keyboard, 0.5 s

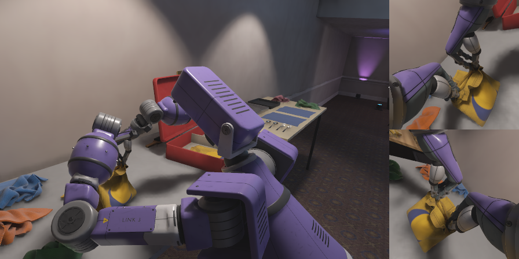R -236 457 938, 1 100 0, -100 1 -7, 1, tips 16 38 125, 22 53 126, 8 55 126, -13 47 121. L -277 456 852, 0 100 0, 56 0 -83, 0, tips 16 -44 125, 22 -56 127, 5 -42 121, -12 -47 121. Base. Camera 604, 3 31 95, 100 -9 0

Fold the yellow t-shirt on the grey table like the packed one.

R> x1 B 2 0 0.0
